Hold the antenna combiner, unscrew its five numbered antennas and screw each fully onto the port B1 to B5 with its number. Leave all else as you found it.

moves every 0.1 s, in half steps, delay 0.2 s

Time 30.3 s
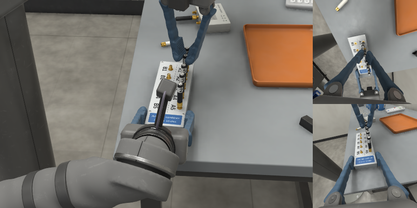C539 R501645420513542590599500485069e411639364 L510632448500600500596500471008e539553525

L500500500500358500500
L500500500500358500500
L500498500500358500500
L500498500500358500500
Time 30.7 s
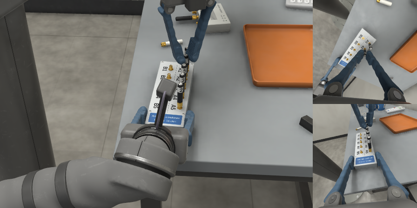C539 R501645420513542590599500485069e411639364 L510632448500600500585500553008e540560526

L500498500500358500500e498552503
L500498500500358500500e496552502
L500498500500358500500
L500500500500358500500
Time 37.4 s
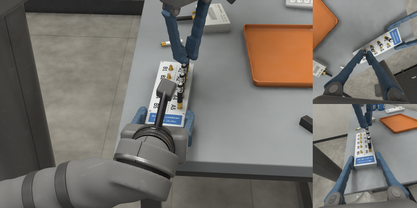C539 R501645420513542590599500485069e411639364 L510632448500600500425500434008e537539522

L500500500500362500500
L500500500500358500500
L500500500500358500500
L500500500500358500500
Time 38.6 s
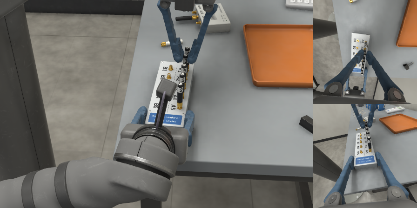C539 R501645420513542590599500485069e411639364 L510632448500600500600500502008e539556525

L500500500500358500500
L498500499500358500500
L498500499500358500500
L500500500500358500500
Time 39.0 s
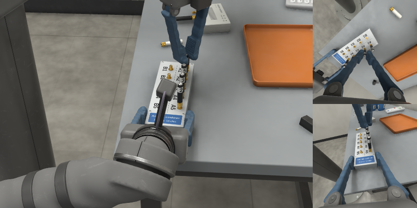C539 R501645420513542590599500485069e411639364 L510632448500600500555500584008e539563526

L500500500500358500500
L500500500500358500500e494554501
L500500500500358500500
L500500500500358500500
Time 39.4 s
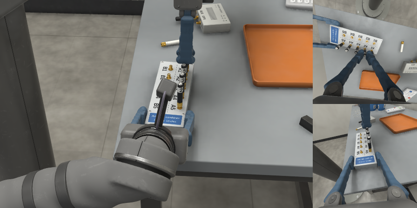C539 R501645420513542590599500485069e411639364 L510632448500600500483500599008e539571526

L500498500500364500500
L498498499500404500500
L498496499
L500494500
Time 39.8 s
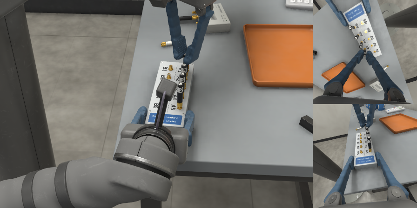C539 R501645420513542590599500485069e411639364 L510631448500600500416500554008e538580526

L500492500
hold
hold
hold
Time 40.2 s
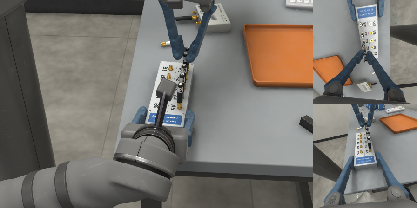C539 R501645420513542590599500485069e411639364 L510631448500600500410500543008e538580525

L500486500
L499474502
L492468511
L483474522
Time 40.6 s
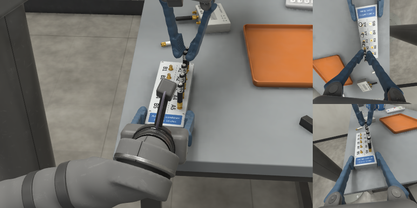C539 R501645420513542590599500485069e411639364 L510628448500600500410500543008e538578525

L472484537
L466496545
L470512540
L479524527
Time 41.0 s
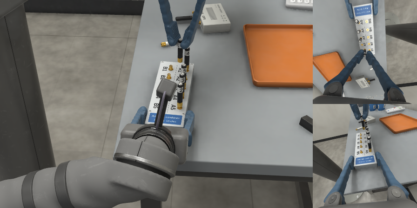C539 R501645420513542590599500485069e411639364 L506625453500600499410501543008e538577529

L490528513
L496522505
L500514500
hold
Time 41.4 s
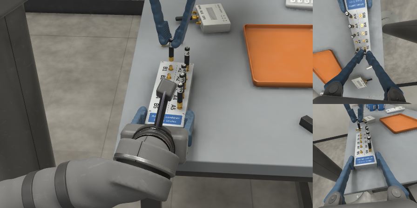C539 R501645420513542590599500485069e411639364 L504629456500600500410500543008e537580532

hold
hold
L500504500
L500508497
L500508497
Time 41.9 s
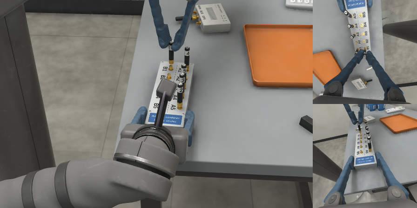C539 R501645420513542590599500485069e411639364 L504630456500600500410500543008e537580532

L501508498
hold
L500504500
L500504500
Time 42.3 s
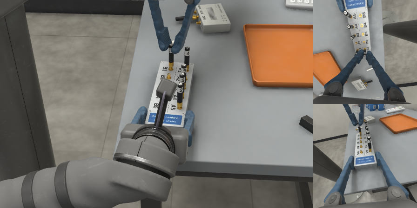C539 R501645420513542590599500485069e411639364 L504631456500600500410500543008e537581532

hold
hold
L501502498500546500500
L501502498500594500500
L501502498500630500500
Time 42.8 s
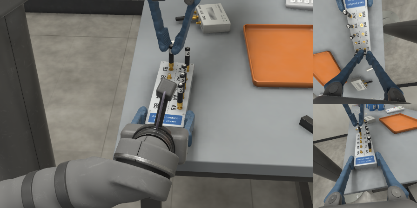C539 R501645420514542590599500485069e411639364 L504632456500600500410500544008e537581532

L501502498500640500500
L501502498500644500500
L501502498498644499500
L501502498498644499500
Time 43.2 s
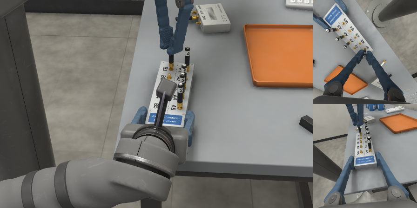C539 R501645420514542590599500485069e411639364 L504632456500600500463499593008e538572532

L501502498498644499500
L501502498500644500500
L501502498500642500500
L501502498500642500500
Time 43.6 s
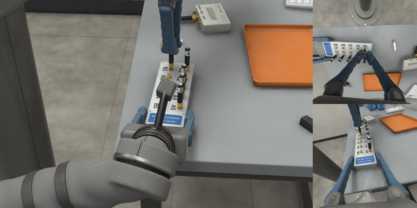C539 R501645420514542590599500485069e411639364 L504632456500600500547500588008e539564532

L501502498500644500500
L501502498500644500500
L501502498500644500500
L501502498500642500500
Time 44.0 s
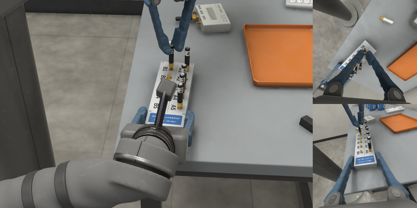C539 R501645420514542590599500485069e411639364 L504632456500600501597500523008e539557531

L501502498500644500500
L501502498500644500500
L501502498499644502500
L501502498499642502500
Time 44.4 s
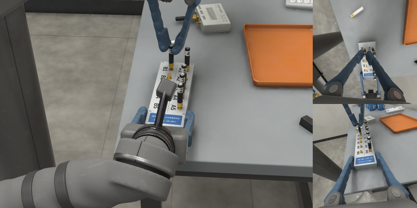C539 R501645420514542590599500485069e411639364 L504632456500600501581500441008e538550530

L501502498500642500500
L501502498498644499500
L501502498498644499500
L501502498500644500500
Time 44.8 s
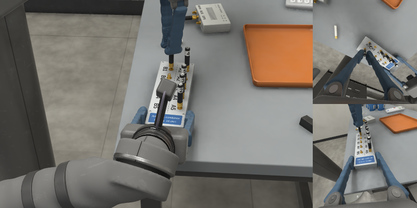C539 R501645420514542590599500485069e411639364 L504632456500600501509501400008e538544529

L501502498500636500500
L501502498500596500500
hold
hold
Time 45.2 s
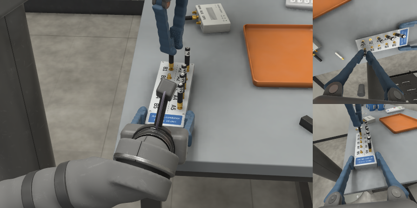C539 R501645420514542590599500485069e411639364 L504632456500600500428500431008e536539528

hold
hold
L500500500
hold
hold
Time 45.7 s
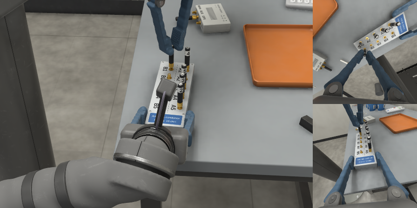C539 R501645420514542590599500485069e411639364 L504632456500600500423500436008e536538527

hold
L500500500500500500510
L500500500500500500505
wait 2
L500500500500496500500
L500500500500462500500
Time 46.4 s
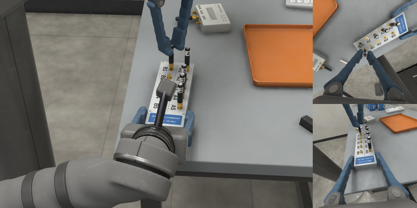C539 R501645420514542590599500485069e411639364 L504632456500600500423500436014e536538528

L500500500500416500500
L500500500500380500500
L500500500500364500500
L499500502500358500500
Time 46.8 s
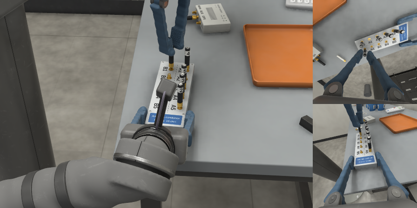C539 R501645420514542590599500485069e411639364 L504632456500600500454500411014e537541528

L499500502500358500500
L500500500500358500500
L500500500500358500500
L500500500500358500500
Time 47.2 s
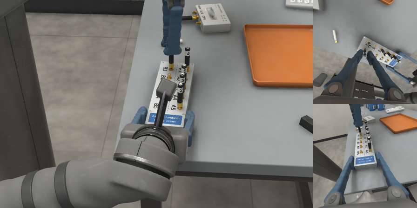C539 R501645420514542590599500485069e411639364 L504632456500600500536500407014e538547530

L500500500500358500500
L500500500500358500500
L500502500501358498500
L500502500501358498500
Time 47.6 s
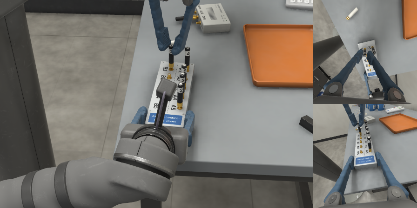C539 R501645420514542590599500485069e411639364 L504632456500600500594500467014e539554531

L500500500500358500500
L500500500500358500500
L499500502500358500500
L500500500500358500500
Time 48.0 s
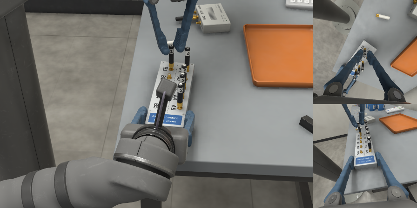C539 R501645420514542590599500485069e411639364 L504632456500600500587500550014e539561532

L500500500500358500500
L500500500500358500500
L500502500503358500500
L500502500503358500500
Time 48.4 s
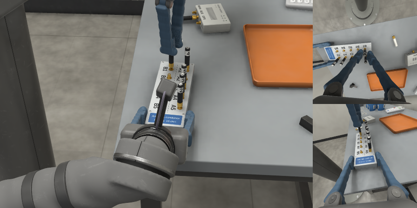C539 R501645420514542590599500485069e411639364 L504632456500600500509500600014e538569533

L500500500501358498500
L500500500500358500500
L498500499500360500500
L500502500500396500500
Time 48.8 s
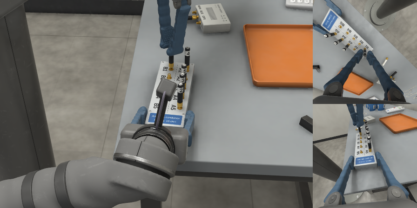C539 R501645420514542590599500485069e411639364 L504632456500600500438500579014e537577532

L500500500501442498500
L500500500
hold
hold
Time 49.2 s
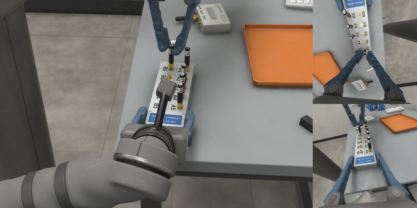C539 R501645420514542590599500485069e411639364 L504632456500600500409500542014e536582531

L500500500500502500487
hold
hold
hold
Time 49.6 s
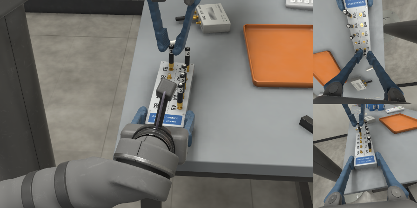C539 R501645420514542590599500485069e411639364 L504632456500600500410500543011e537581531

L500500500500502500500
L500500500500538500500
L500500500500584500500
L500500500500622500500
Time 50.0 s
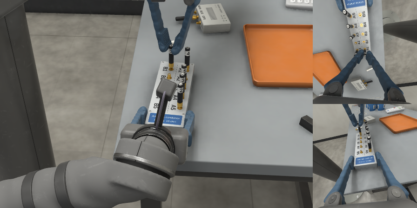C539 R501645420514542590599500485069e411639364 L504632456500600500415500553008e537581531

L500500500500638500500
L500500500500642500500
L500500500500642500500
L500500500500642500500
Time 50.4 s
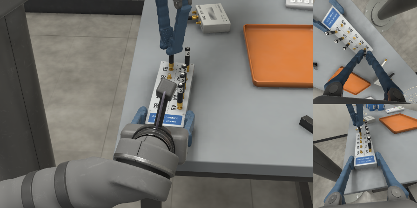C539 R501645420514542590599500485069e411639364 L504632456500600500481500598008e538573532

L500500500500642500500
L500500500499642502500
L500500500499642502500
L500500500500642500500
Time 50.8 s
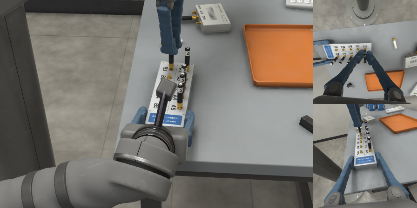C539 R501645420514542590599500485069e411639364 L504632456500600500562500579008e539565532

L500500500500642500500
L500500500500642500500
L500500500500642500500
L500500500500642500500
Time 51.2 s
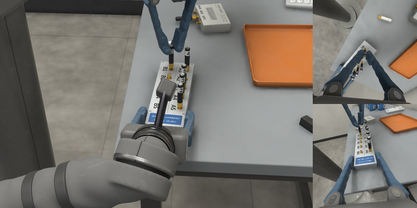C539 R501645420514542590599500485069e411639364 L504632456500600500600500505008e539557531

L500500500500642500500
L500500500500642500500
L500500500500642500500
L500500500499642502500
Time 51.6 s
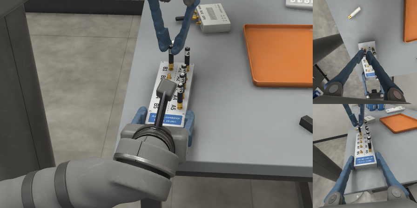C539 R501645420514542590599500485069e411639364 L504632456500600500569500428008e538550530

L500500500499642502500
L500500500500642500500
L500500500500642500500
L500500500500642500500
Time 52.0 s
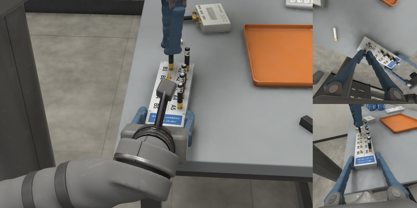C539 R501645420513542590599500485069e411639364 L504632456499600500501500400008e538544529

L500500500500638500500
L500500500498604499500
L500500500500558500500
hold
